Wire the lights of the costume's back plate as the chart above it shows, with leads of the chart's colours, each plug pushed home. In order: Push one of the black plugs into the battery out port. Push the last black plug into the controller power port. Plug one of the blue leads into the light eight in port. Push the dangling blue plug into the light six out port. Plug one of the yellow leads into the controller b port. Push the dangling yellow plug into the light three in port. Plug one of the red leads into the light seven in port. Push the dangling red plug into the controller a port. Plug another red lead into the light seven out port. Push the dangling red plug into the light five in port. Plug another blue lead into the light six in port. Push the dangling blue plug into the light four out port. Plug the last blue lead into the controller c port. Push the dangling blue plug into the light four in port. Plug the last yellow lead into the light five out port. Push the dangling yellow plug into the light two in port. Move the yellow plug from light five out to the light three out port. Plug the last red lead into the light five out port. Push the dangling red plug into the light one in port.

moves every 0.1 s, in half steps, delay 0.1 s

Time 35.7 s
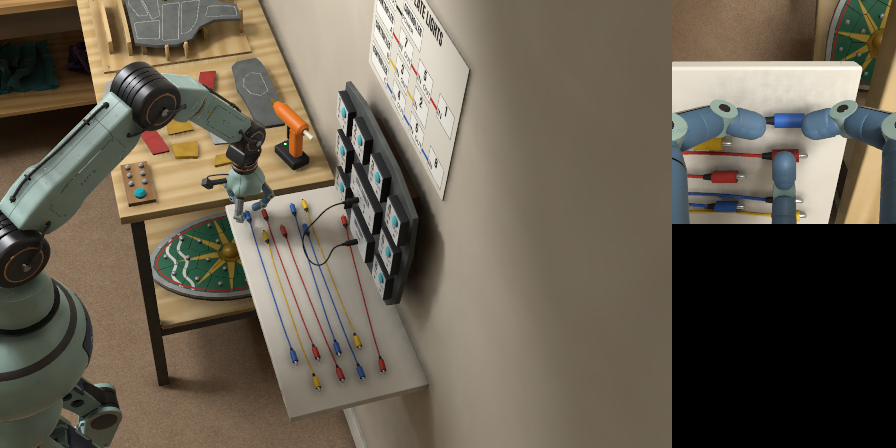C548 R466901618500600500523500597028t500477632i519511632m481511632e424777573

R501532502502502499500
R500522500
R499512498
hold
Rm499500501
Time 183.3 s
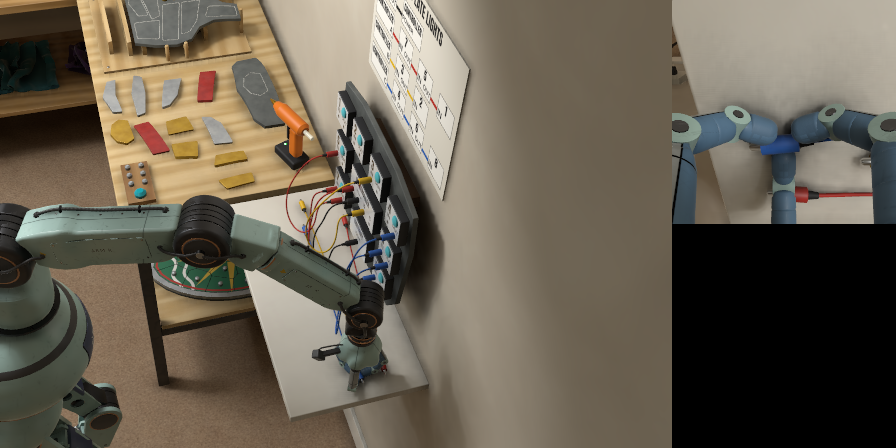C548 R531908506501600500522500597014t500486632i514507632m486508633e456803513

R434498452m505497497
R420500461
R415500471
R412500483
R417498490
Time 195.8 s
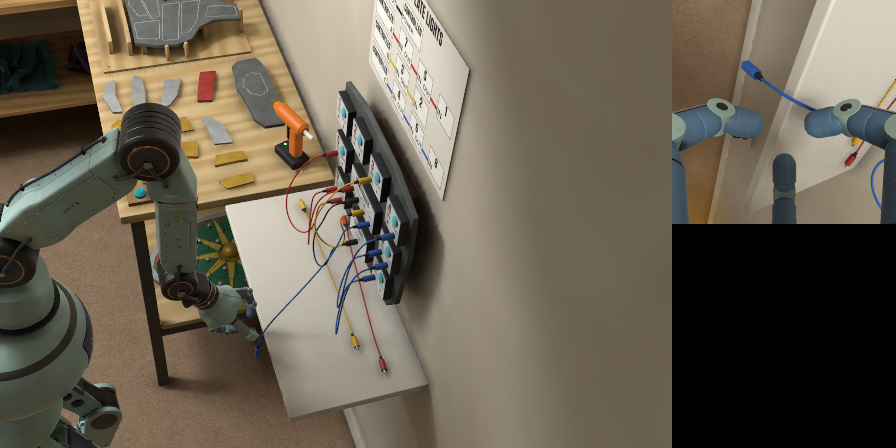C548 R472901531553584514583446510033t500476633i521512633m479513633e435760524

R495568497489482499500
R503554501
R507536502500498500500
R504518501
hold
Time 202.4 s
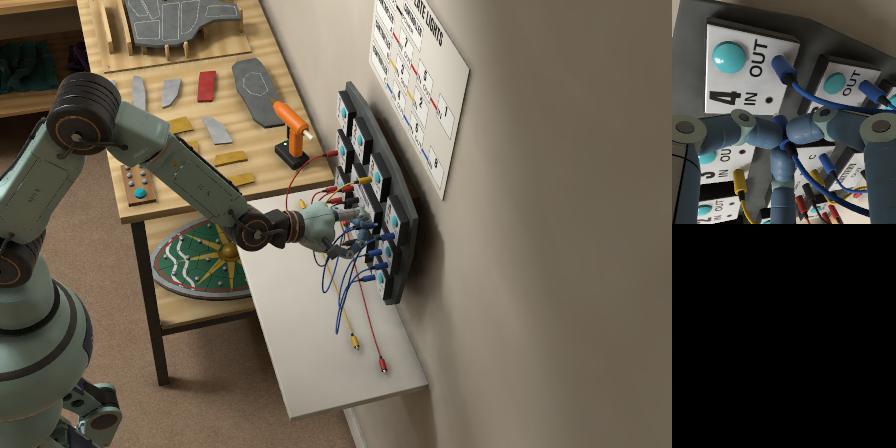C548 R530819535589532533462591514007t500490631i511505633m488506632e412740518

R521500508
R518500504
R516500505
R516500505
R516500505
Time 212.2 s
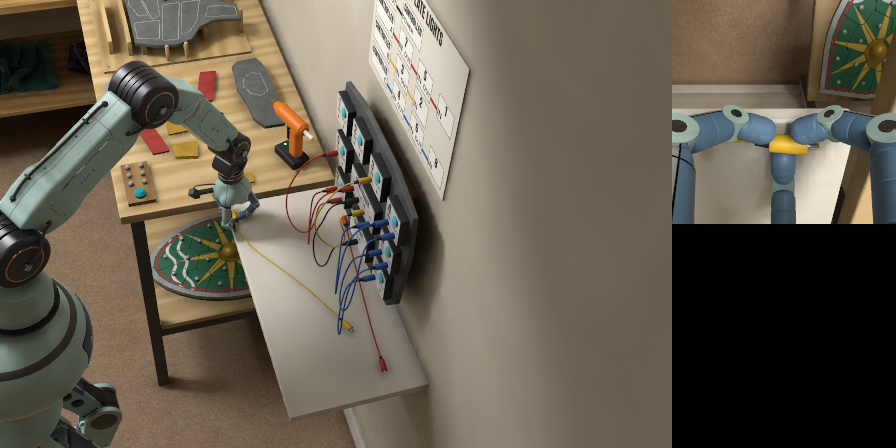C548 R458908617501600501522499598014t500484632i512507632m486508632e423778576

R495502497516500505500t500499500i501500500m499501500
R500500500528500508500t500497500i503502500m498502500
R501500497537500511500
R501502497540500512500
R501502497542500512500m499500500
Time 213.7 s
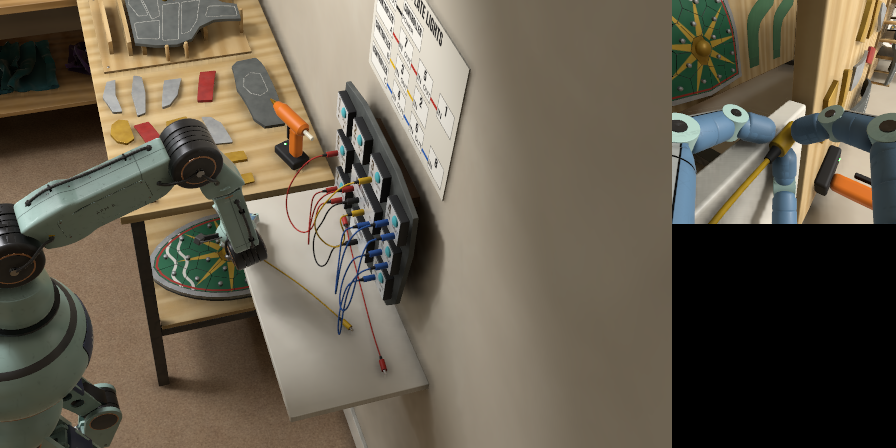C548 R456907619477550584532423555014t500485633i512507632m486509633e446794554

Rt500504500i500501500m500499500
Rt500505500i501500500
Rt500501499i498499499m502499499
Rt500503497i495497497m506497497
Ri494497497
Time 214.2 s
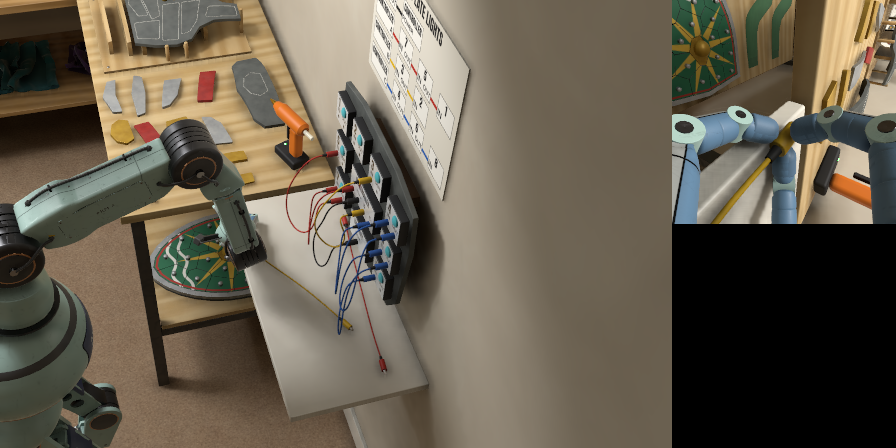C548 R456907618477550584532422555012t500487634i512507633m486508633e446795554

hold
hold
R504476499t500505496i493496496m507496496
R505446496499498503500t500511492i486492490m514492490
R500418487497496503500t500516488i482490484m519488483
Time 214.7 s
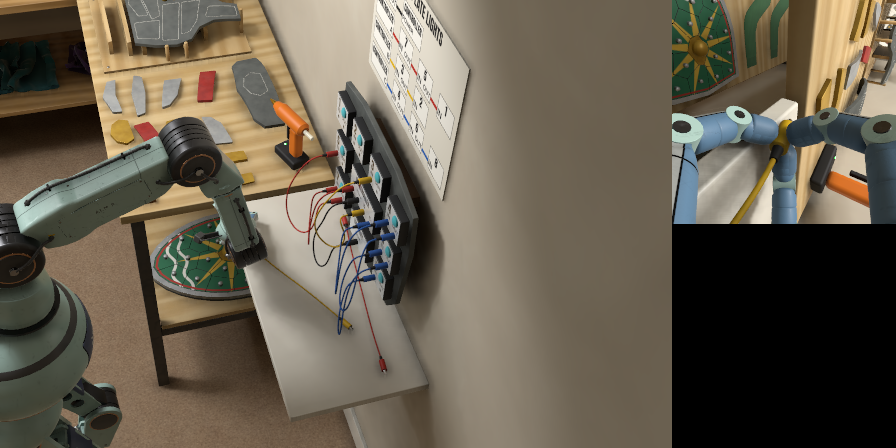C548 R457904618477550584532423555009t500487632i509505632m488507632e446793553

R492404477492494507500
R490394470485490511500t500512491i484491486m517490485
R487396468477488514500t500513490i483490484m519488483
R487394468466486511500t500515489i481489481m521487480
R487392468460484505500
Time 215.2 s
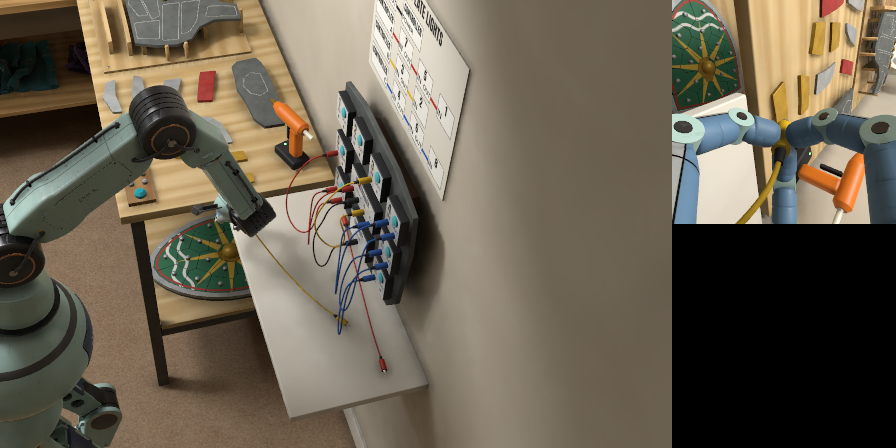C548 R454878611467558574534434567007t500488631i509505631m489507632e436769547

R487392466455488498500
R485390467451494493500
R483394468451500485500
R485392467452506476500
R482394466456512468500
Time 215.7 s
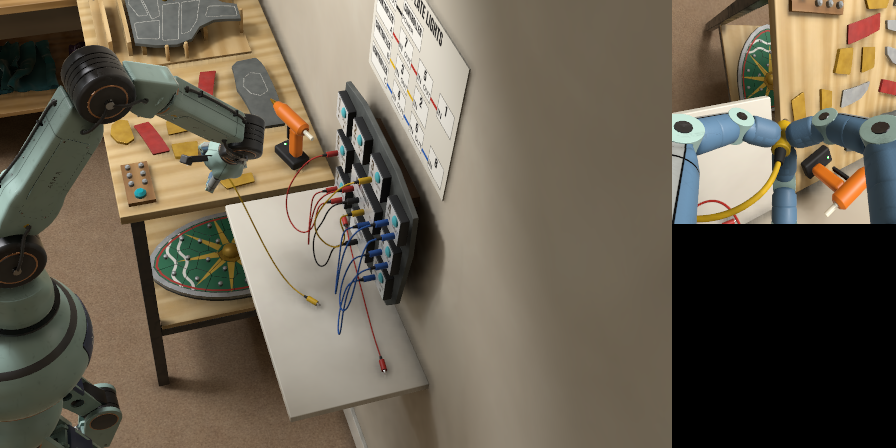C548 R450849601470586542527466590007t500488631i509505631m489507632e412745541

R482390466460516463500
R482392464467522458500
R482394464474526454500
R481396462486528452500
R482402459496532449500
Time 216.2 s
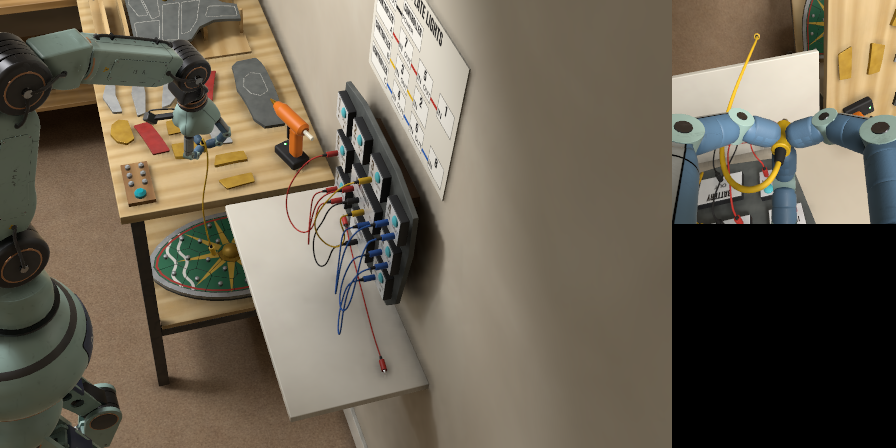C548 R446822590511598517536480591007t500488631i509505631m488507632e382730528

R483438455499532452500
R488482458499530458500t500516488i480488481m522487480
R500534475501522466500
R509574495508516474500
R521592508521518487500
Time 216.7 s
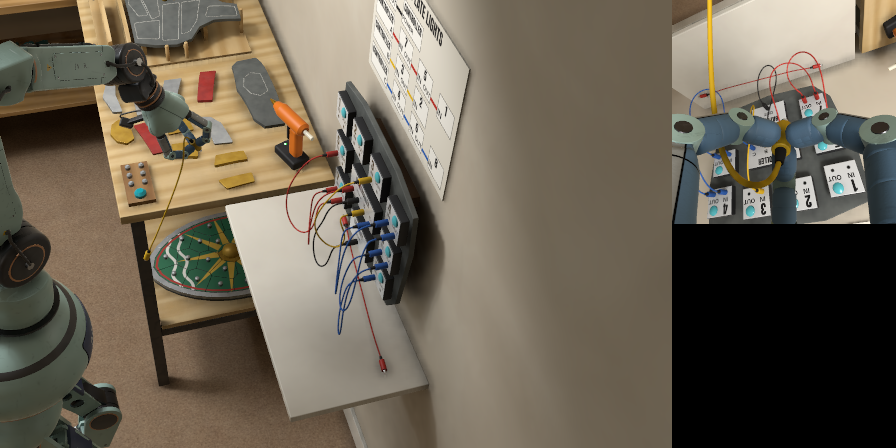C548 R445816581551585510547463580007t500488631i509505631m489507632e366728511

R535596510534524499500
R552584512546532512500
R566570516555536520500
R580554518561534520500
R585538521564532515500
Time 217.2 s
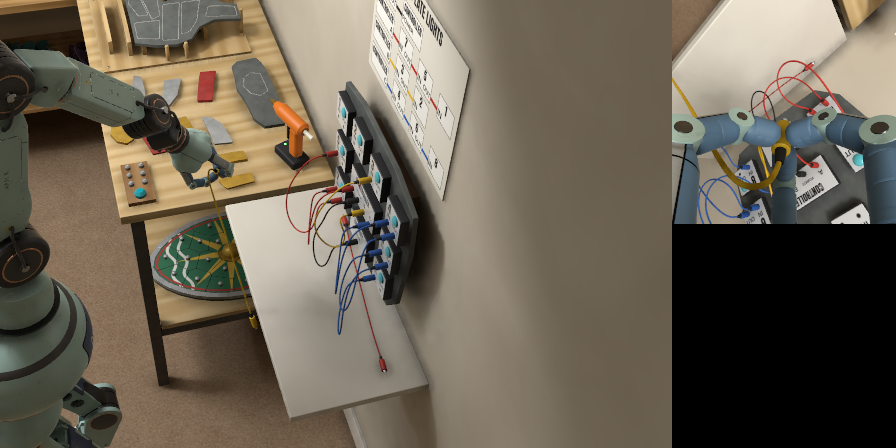C548 R458838585550582528568443545007t500488631i509505632m489507632e377729523

R588526519567530512500
R586520518568528507500
R582516519566530497500
R580512520561534486500
R577508517549540476500
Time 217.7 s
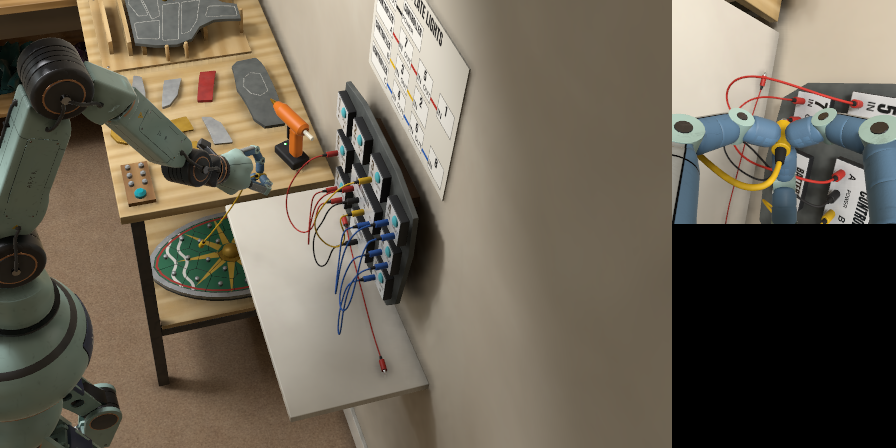C548 R479844593557558558577437488007t500488631i509505632m489507632e398735533

R573506516536544469500
R576506519528550463500
R581506522522550463500
R581506522515542468500
R574506520511530475500
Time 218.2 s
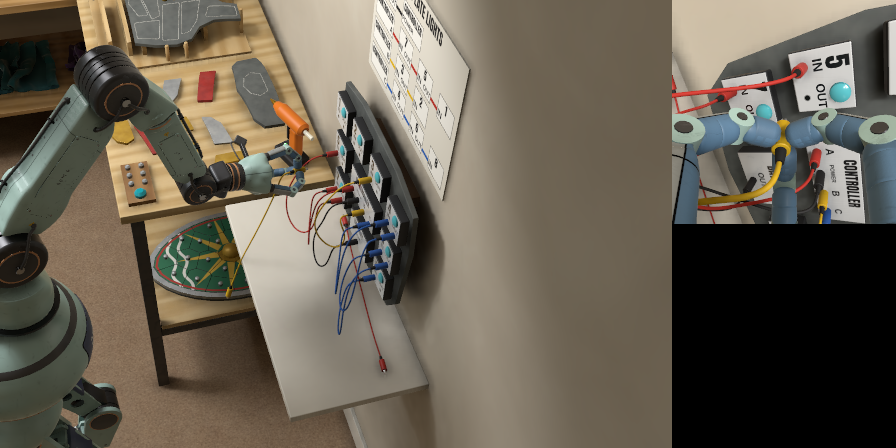C548 R500845599588522542544431443007t500488631i509505632m489507632e416750549

R559502514506518485500
R546502510502510493500
R527500504501504497500t500515489i481489482m521488481
Rt500514491i483490485m519489484
Rt500512492i485491487m517490486
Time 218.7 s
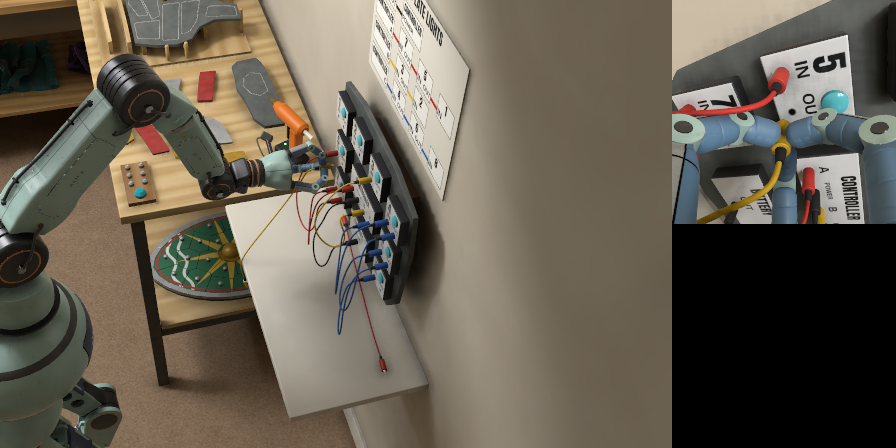C548 R512845602594512532531430436007t500488632i509505632m489507632e423760557

hold
R502500499
R506500500501504497500
R513498500502510493500
R515498501501512491500
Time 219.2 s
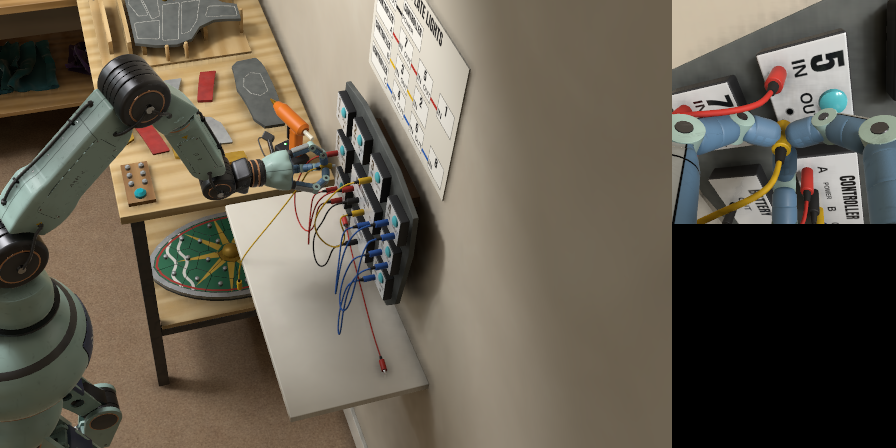C548 R513845602595511530529430435007t500488632i509505632m489507632e423761557

R516500503
R516500505501502497500
R516500505
R516500505
R520500504t500513491i484490486m518489485
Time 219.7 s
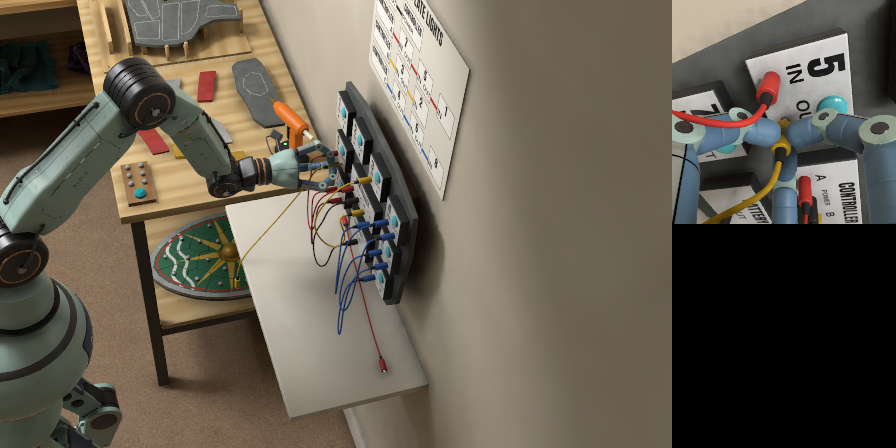C548 R517844603596507526524430433007t500488632i509505632m489507632e425764560

R523500505t500514490i482489484m520488483
R525500505t500516488i480488481m522487480
R525500505t500517488i479488480m522486479
Ri479488481
hold
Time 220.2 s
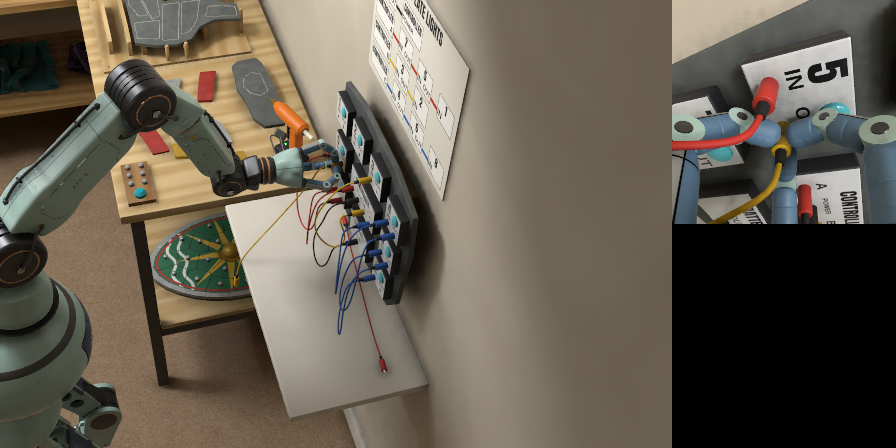C548 R519844604596507526524430433007t500488631i509505631m488507632e426765560

hold
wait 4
R518500503
R516500503t500516489i480488482m522487481
R511500501t500509493i488493489m514491488
R506500498t500498499i501500498m502498497
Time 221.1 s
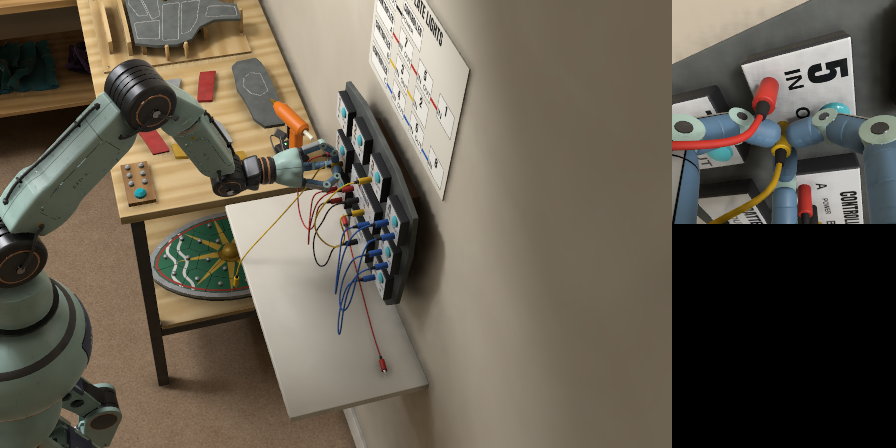C548 R519844604596507526524430433007t500488631i509505631m489507632e426765560

R504500499t500492501i509505501m494503500
R499502498t500491502i510506502m493504501
R492500496t500491502i510506503m492504502
R484500495t500497501i504502501m496502501
R472500492m499500500
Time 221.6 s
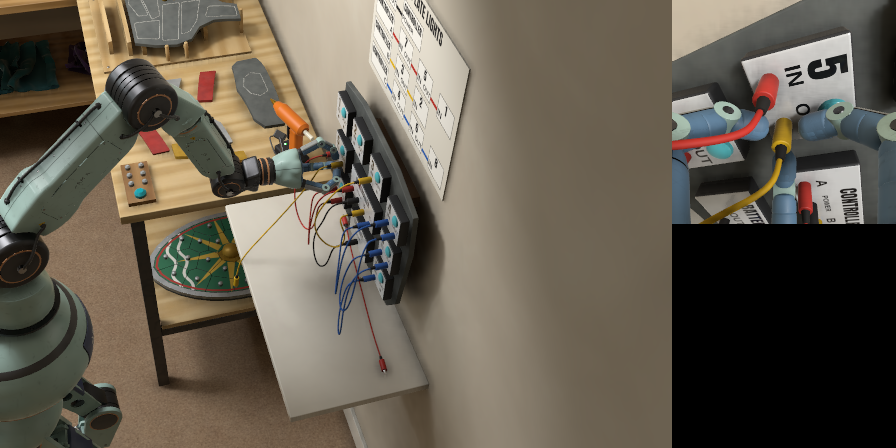C548 R518844603596507526524430433026t500478633i518510633m482510633e426765560

R461500490499500503500t500497500i503502500m497502500
R446498484497498505500
R430498481494496515500
R418498476485490532500
R408498471478484547500
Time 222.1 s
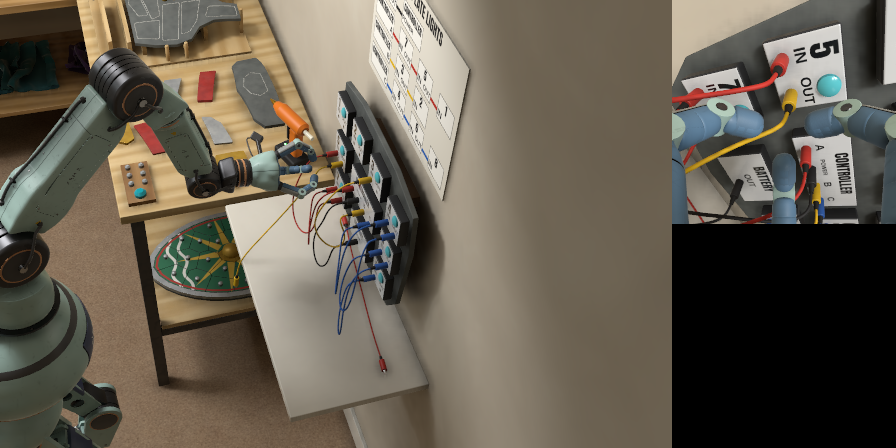C548 R504845599594516528531429436033t500475633i521512633m479512633e420758558

R401500467474482555500
R401508467474480555500
R406526470473478547500
R417548473472478537500
R433570476471480526500
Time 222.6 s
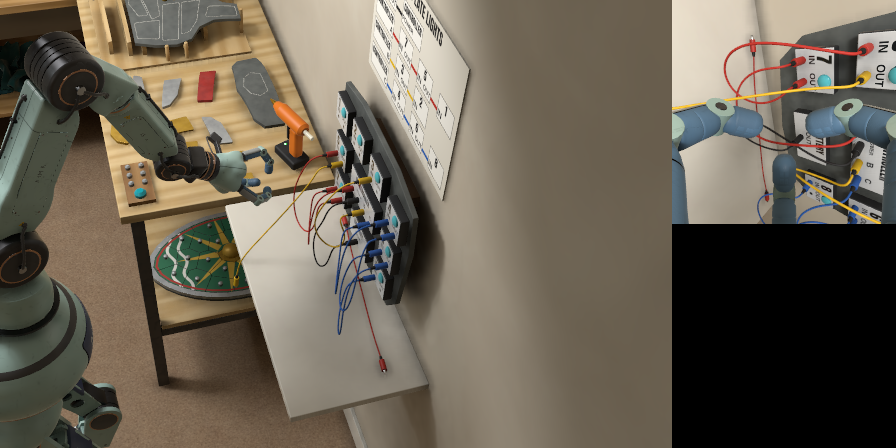C548 R478850591572561534569439462034t500475633i522513633m479513633e400738541

R444586478470482518500
R456594481471482516500
R462598481473482513500
R467602482474482511500
R472600484475482506500
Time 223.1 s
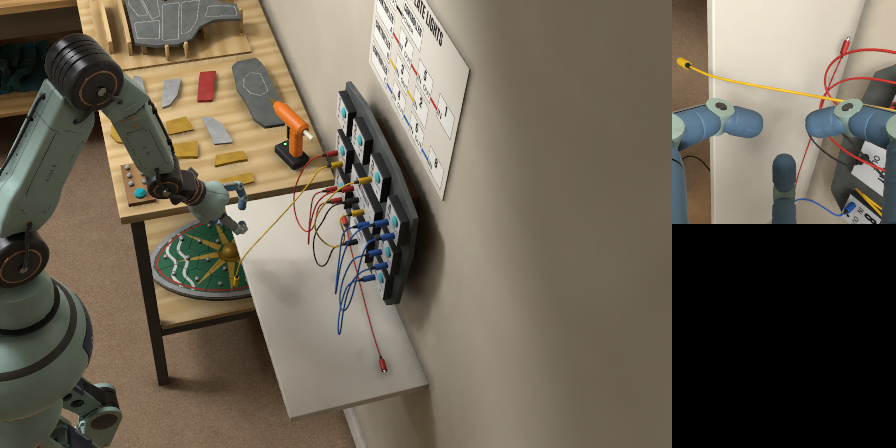C548 R464874585556578526582444491034t500475633i522513633m479513633e406743547

R472602486474480504500
R475600487477480501500
R477600489478480497500
R482596491482482496500
R488584496487488498500
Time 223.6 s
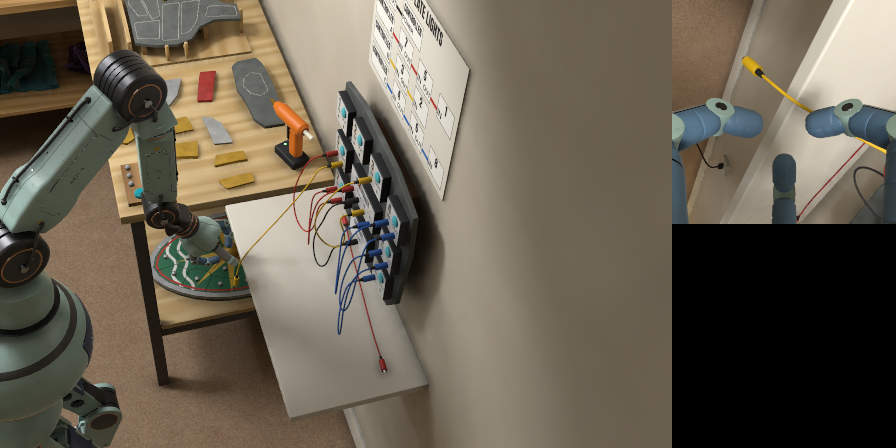C548 R457902581552584518582445519034t500475633i522513633m479513633e421761562

R495570497
R503552501498498501500
R507536502
R504518501
hold
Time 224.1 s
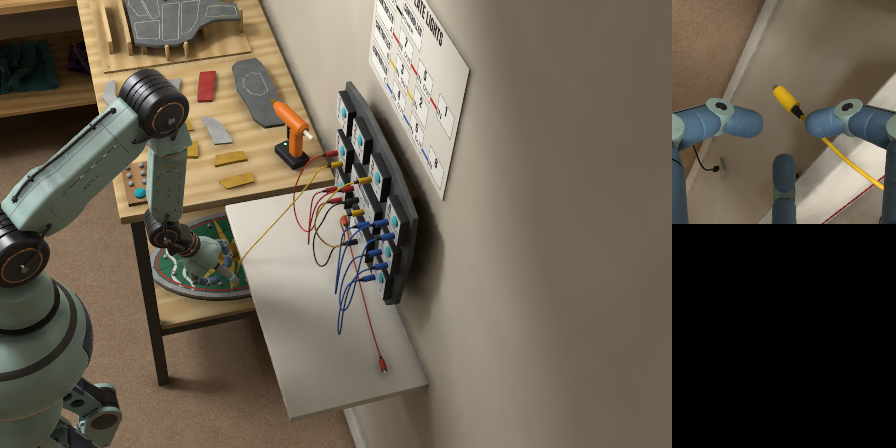C548 R457918581551584516581446524034t500475633i522513633m479513633e428778570

hold
hold
R507512508498506494500
R516524516498510488500
R518530517498508488500
R521532512498508488500
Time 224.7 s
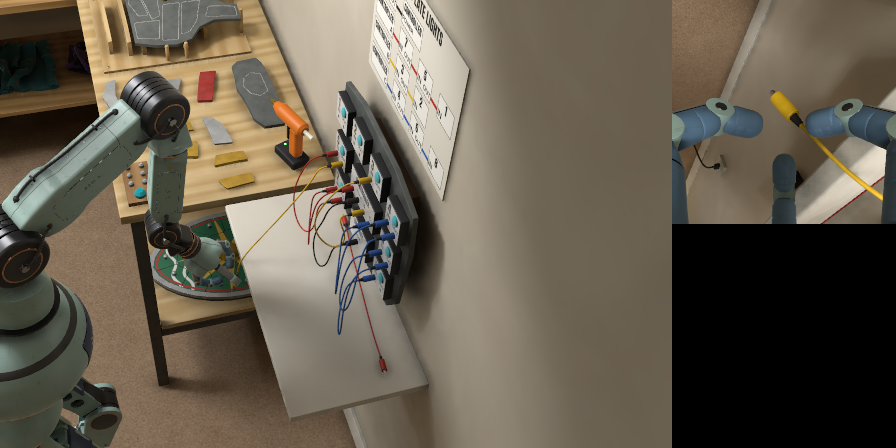C548 R459920582555582513579443522034t500475633i522513633m479513633e428782573

R519526506
R514518504
R506510500
hold
Ri499500500
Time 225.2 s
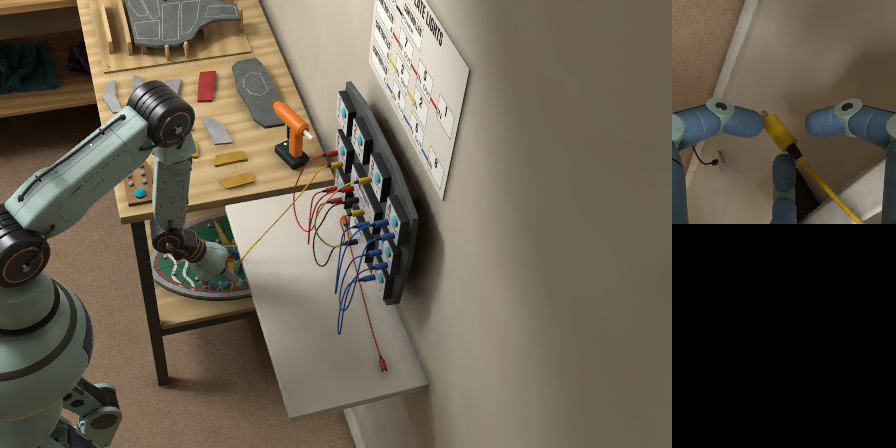C548 R463926584560579511577439520034t500475633i522512633m479513633e430790576

Rt500507500i495498500m504497500
Rt500506500
Ri496497500m504497500
Rt500503500i496497500m505497500
Rt500503500i496497500m505498500
Rt500503500i495497500m505498500
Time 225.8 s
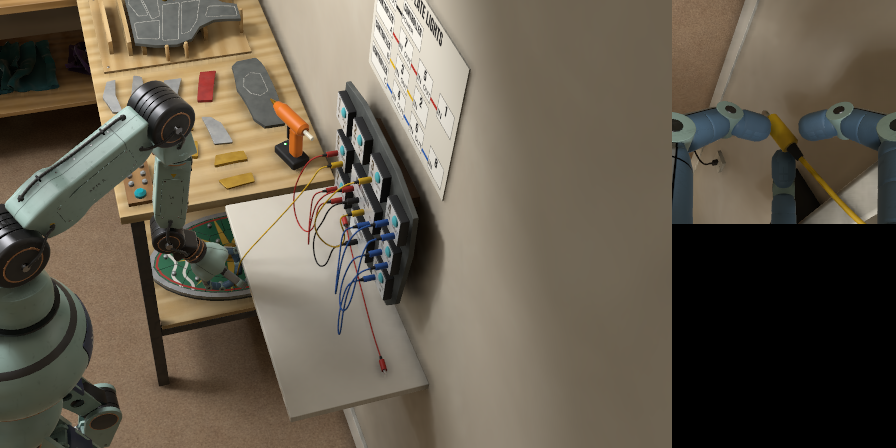C548 R463926584560579511577439520022t500481633i517510633m483510633e430790576

Rt500504500i495497500m505497500
Rt500504500i495497500m505497500
Rt500504500i500500499m500500499
Rt500502498i495498496m505497496
Rt500508493i486493488m514492488
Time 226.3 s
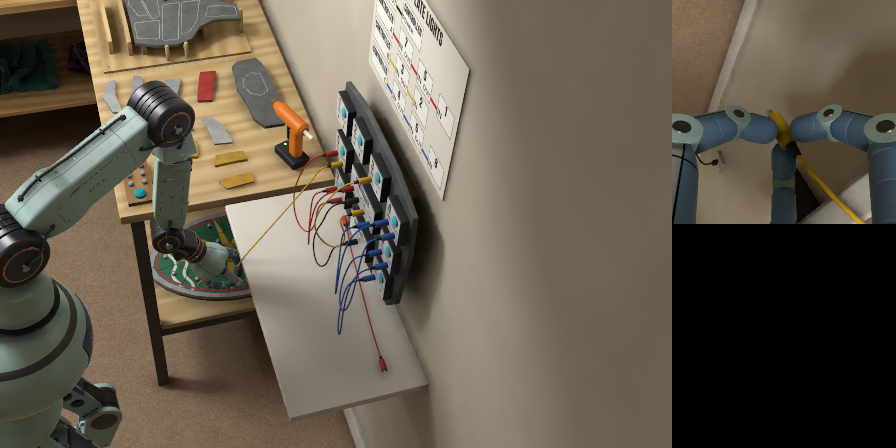C548 R463926584560579511577439520012t500486633i513507634m487507634e430790576

Rt500513489i479488482m521488482
Rt500514488i478488480m522488480
Rt500513490i478489481m522490481
Ri478490482
hold
hold
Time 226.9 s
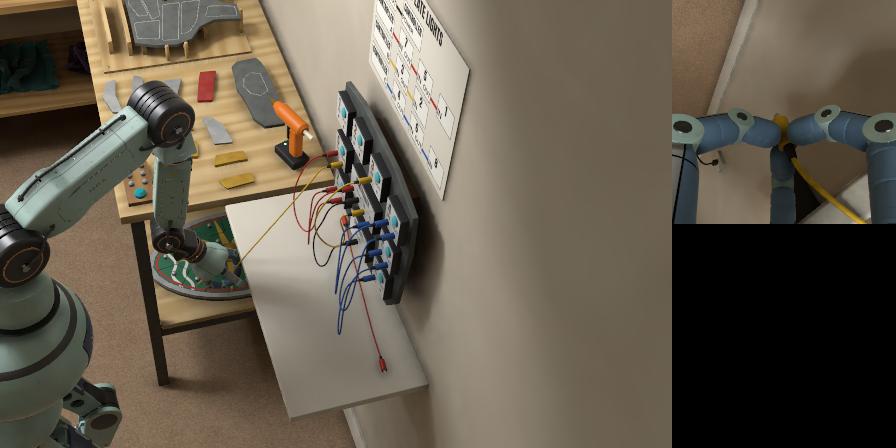C548 R463926584560579511577439520008t500489631i511505631m489505631e430790576

R491480499
R480454496
R479426494502500499500
R484408495506504498500
R492400496518518503500
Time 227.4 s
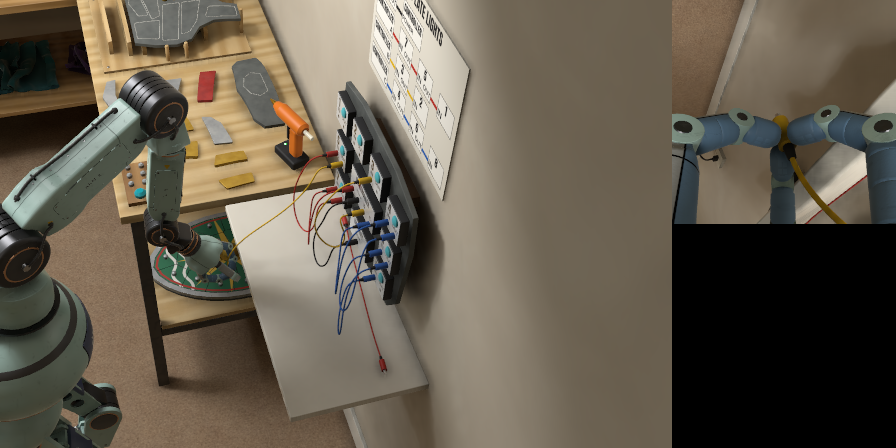C548 R460917584560579511577439519008t500489631i511505631m489505631e426781575

R503402495532532506500
R511408494539544510500
R515416495544550511500
R518420496547552510500
R518422496547550510500
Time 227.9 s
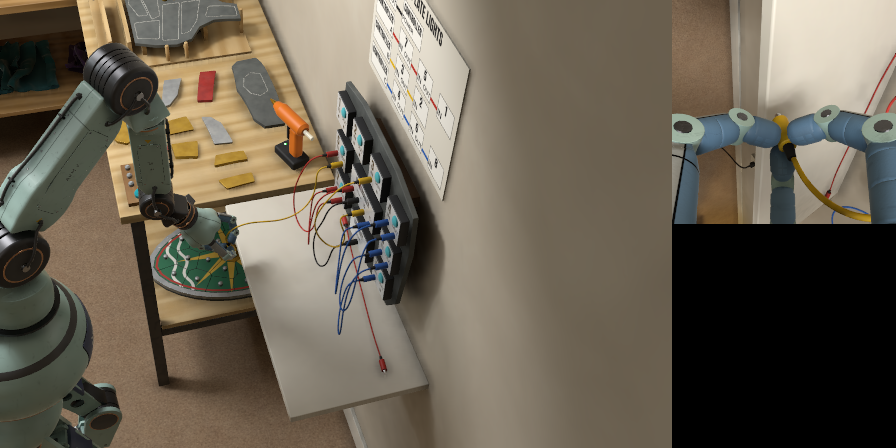C548 R461891582559579516580445477008t500489631i511505631m489505631e416756560

R520422496547550510500
R522420495547550510500
R522422495549550507500
R522420495550550505500i478491481m523491481
R521420493549548503500
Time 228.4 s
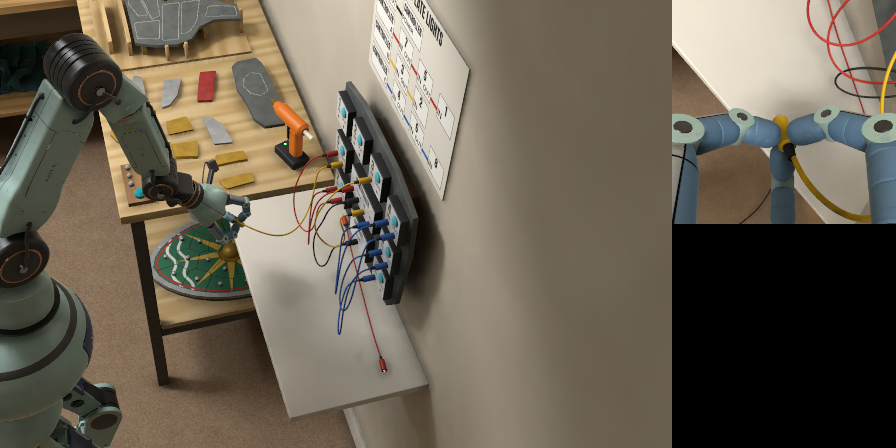C548 R466869581561575523559476423008t500489631i511505631m489505631e404741545

R521420493551546500500
R521418493552546500500
R523420492553544501500
R523420492555542501500
R523422492557542500500
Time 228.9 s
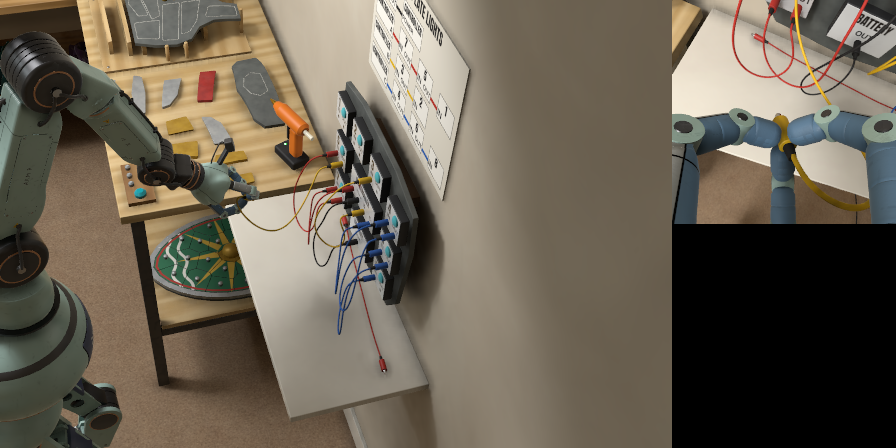C548 R472846579571564529520521404008t500489631i511505631m489505631e391733533

R527420493559542500500
R532422494558538498500
R540426500561536499500
R550434505561534499500
R564448510561534501500
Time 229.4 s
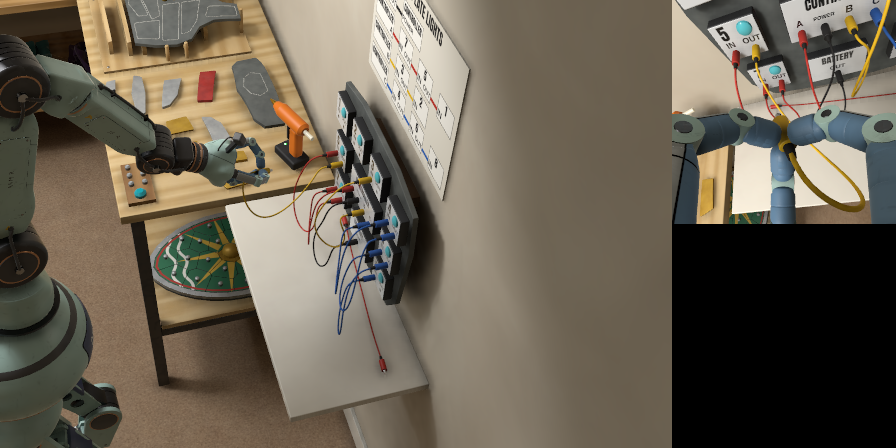C548 R480825578582548532487569429008t500489631i511505631m489505631e382730526

R578464514561534501500
R587482522559530501500t500512491i477491480m523491480
R588496526552524500500
R582500524537518498500
R570502521522510497500
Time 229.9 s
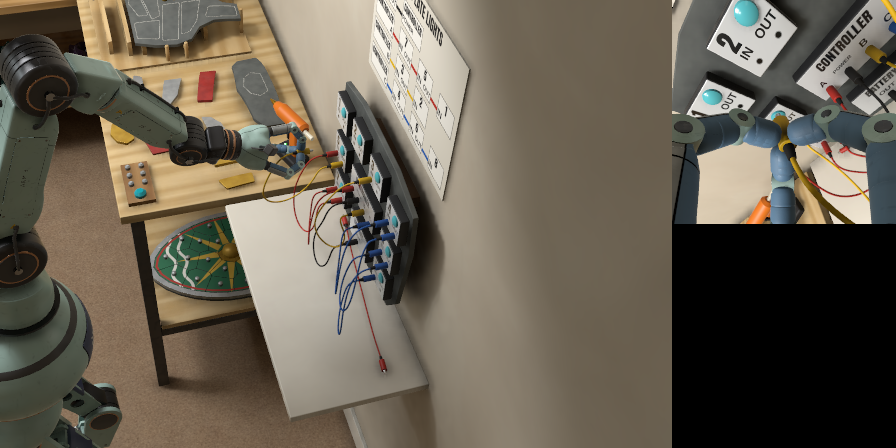C548 R502816583590532529472594481008t500489631i511505631m489506631e394734532

R554500516509504495500
R537502511
R521502506
R505500503
hold
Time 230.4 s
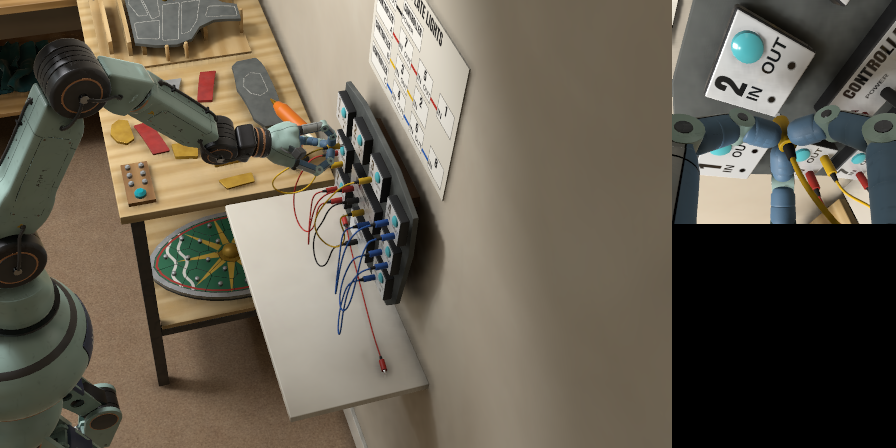C548 R515816586592528528473596492008t500489631i511505631m489506631e403739537

hold
R510502505501502497500i476491480m524491480
R521502508
R521504508
R516500505499500498500
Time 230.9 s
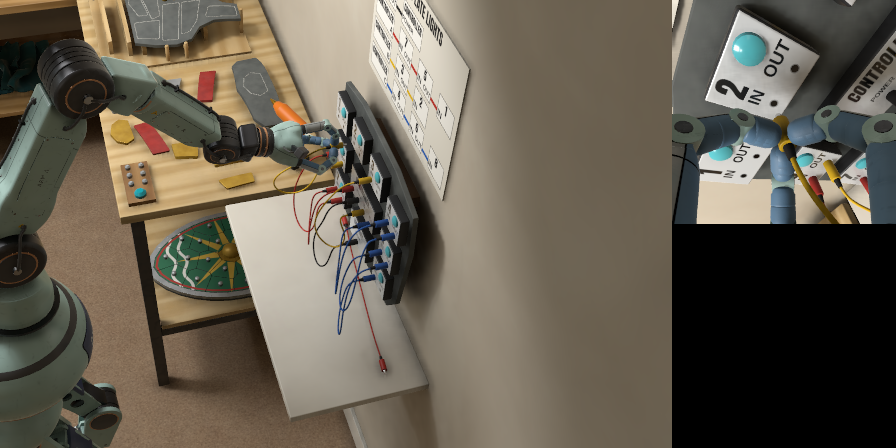C548 R517816587592527527474596493008t500489631i511505632m489506632e405740538

R516500503
R516500505t500511492i476491479m524491479
R516500505
R519500506
R523500507
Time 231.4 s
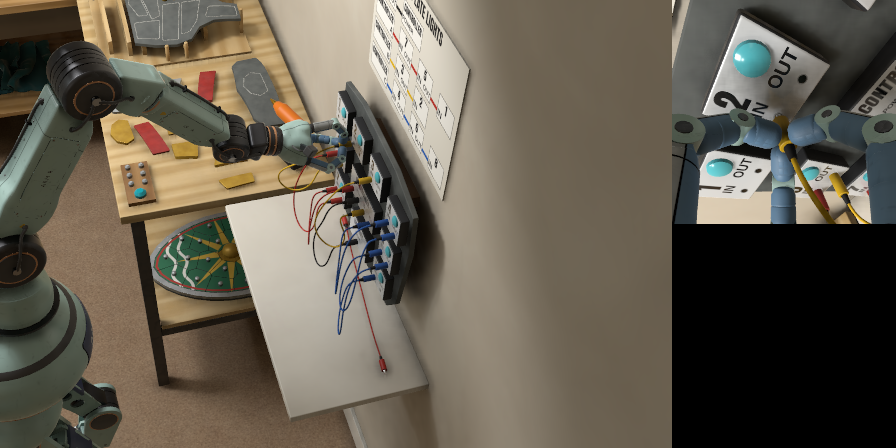C548 R521816588593526527475597493008t500489631i511506631m489506632e408742540

R523502507i477491481m524492480
R521502506
Rt500512491i479488481m521488481
hold
hold
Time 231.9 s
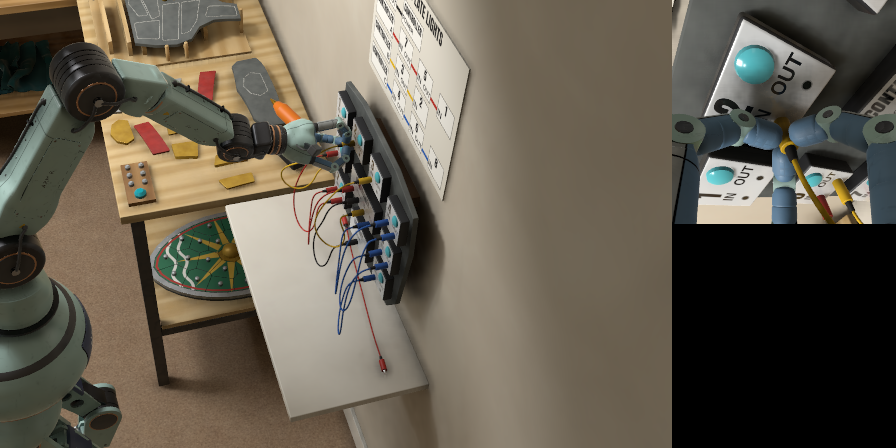C548 R523816589593526527475597493008t500490630i511506631m489507631e409742540

R509502503t500506496i488493492m512493492
R503502501t500501500i499500500m501500500
R500502500t500498500i501501500m499501500
R498502501t500496500i503503500m497503500
R495502497t500492501i505504500m495504500
R488500496i505504500m494504500
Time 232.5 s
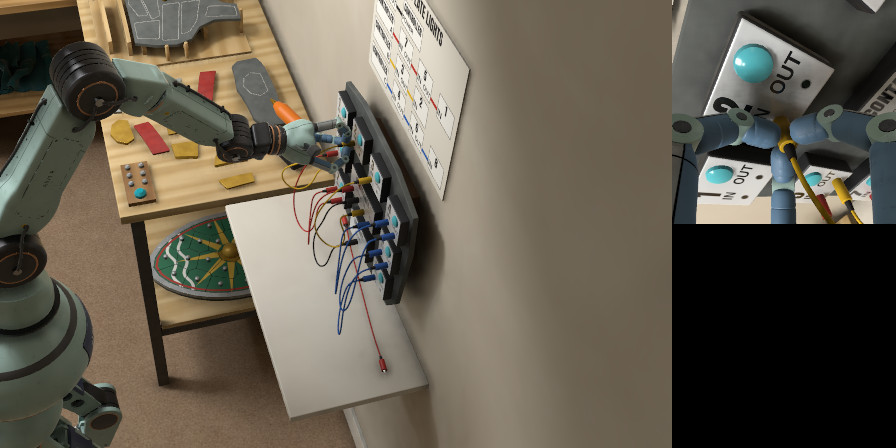C548 R522816589593526527475597493011t500488630i513507632m487507632e409742540

R477498493t500495502i504503501m496502501
R463498491t500495501i504502501m496502501
R446500484i502501501m498501501
R430502481498498501500
R412502476495498497500
